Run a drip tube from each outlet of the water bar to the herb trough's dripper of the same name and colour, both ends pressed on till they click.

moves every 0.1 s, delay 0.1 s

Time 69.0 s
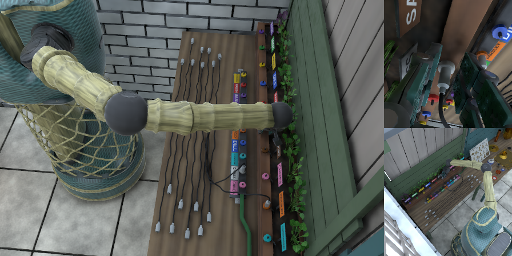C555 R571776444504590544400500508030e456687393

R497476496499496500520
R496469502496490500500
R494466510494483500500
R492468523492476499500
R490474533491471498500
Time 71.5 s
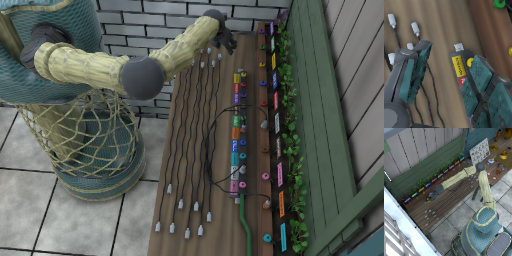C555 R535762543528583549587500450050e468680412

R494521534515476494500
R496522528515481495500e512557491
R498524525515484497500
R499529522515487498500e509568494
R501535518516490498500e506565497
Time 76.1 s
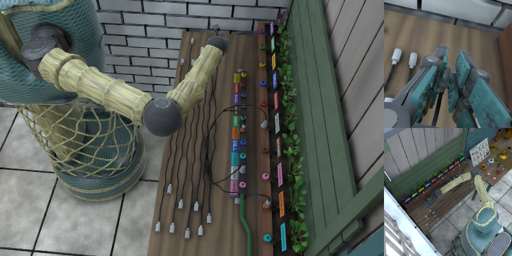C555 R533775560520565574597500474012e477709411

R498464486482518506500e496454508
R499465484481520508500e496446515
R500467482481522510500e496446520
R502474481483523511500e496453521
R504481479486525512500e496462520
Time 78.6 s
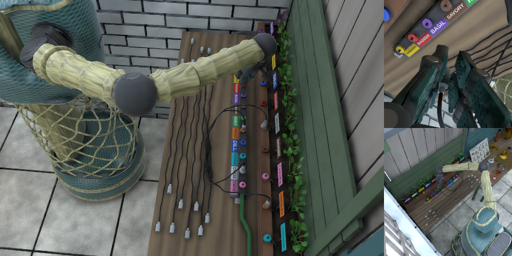C555 R551758489486594532409500459012e462680403

R517542495505524501500
R513539497504523500500
R507532499503520499500
R503524500501515499500
R500515501500510499500
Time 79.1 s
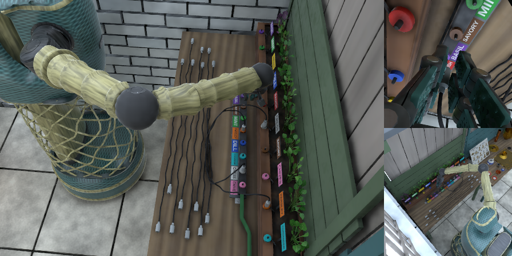C555 R558778486500591543400499500012e462689399

R499508501500506499500
R498503501
hold
hold
hold
hold
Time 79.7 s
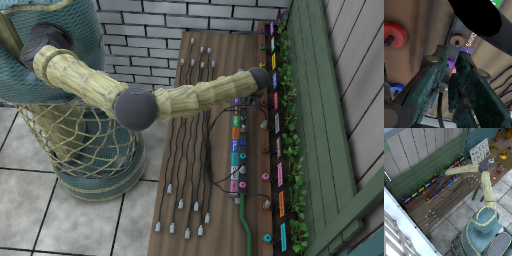C555 R558782486503590543400500508012e462689398

R498504500
R497510499
R495517498501500500500
R494520497
R494518497
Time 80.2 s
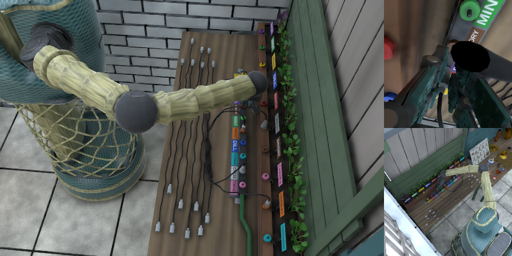C555 R557788485503590543400500508012e462692397

R496515499
R497512500
R498510501
R499509501
R499510501498500500500
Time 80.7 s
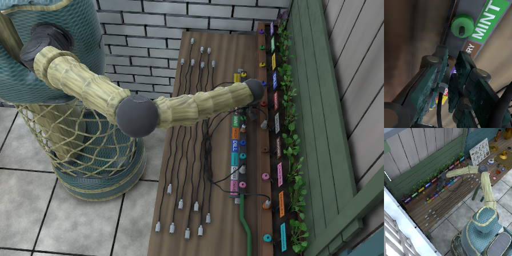C555 R556794484503590544400500508012e462695396

R499515500
R499517500497500500500
R499519500496500501500
R499519500496500501500
R499518500
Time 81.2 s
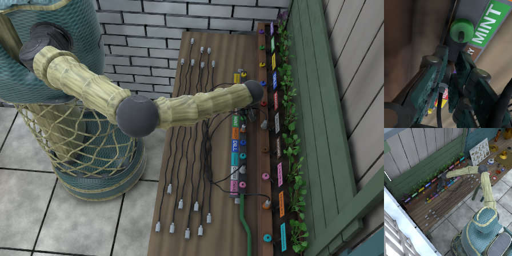C555 R556796484504590543400501508012e463696397

R499516500
R499511501497501501500
R500505501499501501500
R500501501499500501500
R500498501499500500500
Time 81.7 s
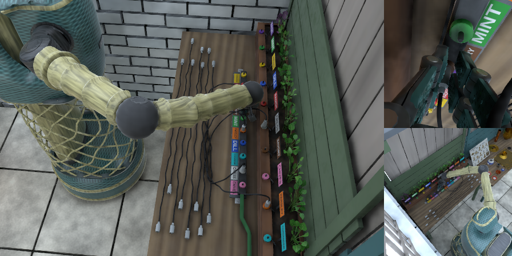C555 R556796484504590544400500508012e462696396

R500497502500500500500
hold
hold
R500499501
R500500501500500500514
hold
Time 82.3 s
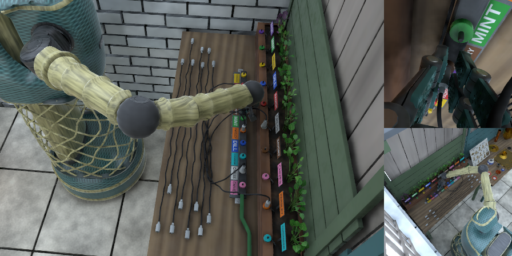C555 R556796484503590543400500508012e463696397

hold
hold
hold
hold
hold
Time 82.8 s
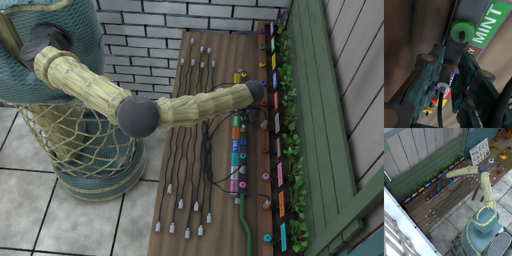C555 R556796484503590543400500508027e463696397

hold
R499500501
R499496499
R499489496
R498479492
R497470488500500500514
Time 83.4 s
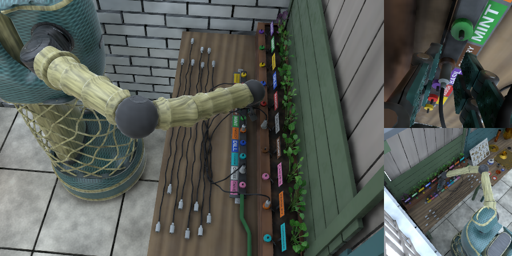C555 R556791482503590543400500508027e460694395

R496461484499500500500
R495455481498500500523e482485489
R493449480495500500500e481480491
R490449477493500501500
R486454473490500502500
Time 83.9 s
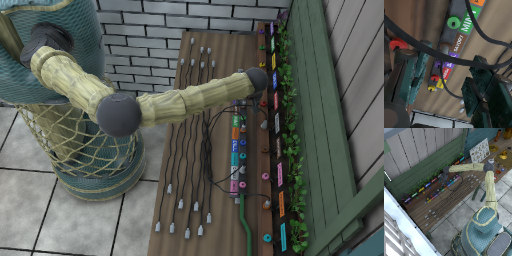C555 R553766471504592538400501508050e450683390

R482462467487500502500
R479474459484500502500
R476485453482500502500
R474491449481500502500
R473494447481500502500
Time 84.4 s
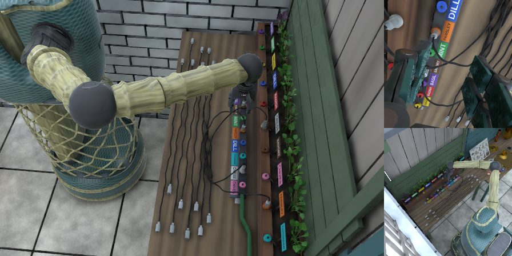C555 R541753447501599510400501509050e436669386

R473497447480500502500
R474500447479500503500e482491495
R476504448479500503500
R478510447478500503500
R480515448477500503500
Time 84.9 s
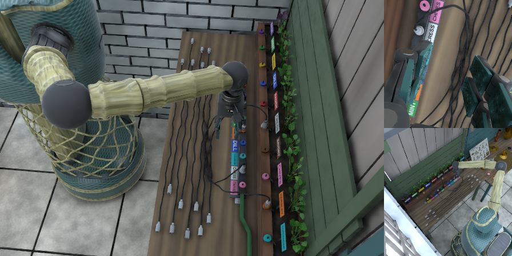C555 R530753421499597477400501509050e426665383

R482519448476500503500
R483522449476499502500
R483524449477500502500e507501503
R484528454477500502500e515504506
R488532460477500502500e525506511
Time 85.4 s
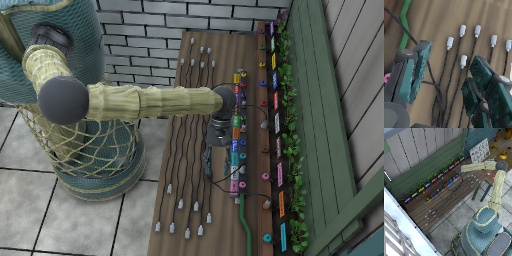C555 R521764392495580440400500509050e425662384

R492538468477500503500e536510516
R494542474478499503500
R496542481480499502500
R497537486484500501500
R498527491489500500500
